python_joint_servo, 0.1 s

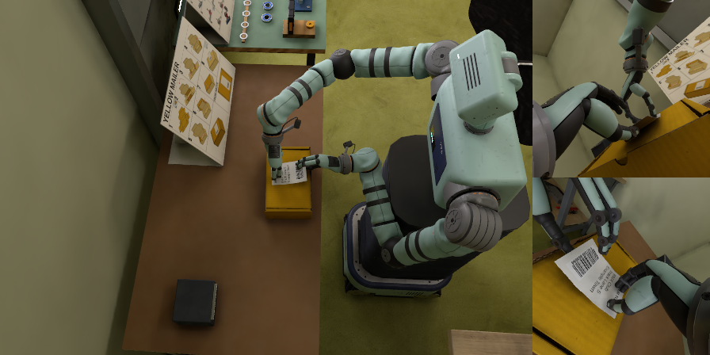R joints 68 31 -52 73 115 -80 -25, 532 -20 904, 1 0 -100, -4 100 0, 23, tips 12 22 104, 17 57 105, 4 58 105. L joints 27 5 -62 103 -43 -99 113, 451 -23 931, 85 6 -52, -50 -20 -84, 35, tips 14 -12 104, 18 -60 106, 4 -59 105. Torso joints 252. Base. Camera 478 605 2183, 6 -42 -90, -100 -6 -4
right.servo_j([1.188, 0.545, -0.916, 1.282, 2.000, -1.402, -0.438])
right.gripper.move(0.023)
right.move_thumb(0.012, 0.022, 0.104)
right.move_index(0.017, 0.057, 0.105)
right.move_middle(0.004, 0.058, 0.105)
left.servo_j([0.463, 0.084, -1.083, 1.797, -0.749, -1.736, 1.978])
left.gripper.move(0.035)
left.move_thumb(0.014, -0.012, 0.104)
left.move_index(0.018, -0.060, 0.106)
left.move_middle(0.004, -0.059, 0.105)
torso.move(0.252)
base.move(0.000, 0.000, 0.000)

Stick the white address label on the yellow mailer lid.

right.servo_j([1.180, 0.543, -0.914, 1.276, 1.999, -1.397, -0.450])
right.gripper.move(0.025)
right.move_thumb(0.013, 0.020, 0.105)
right.move_index(0.017, 0.058, 0.105)
left.servo_j([0.464, 0.084, -1.081, 1.797, -0.747, -1.735, 1.977])
left.gripper.move(0.029)
left.move_thumb(0.013, -0.018, 0.105)
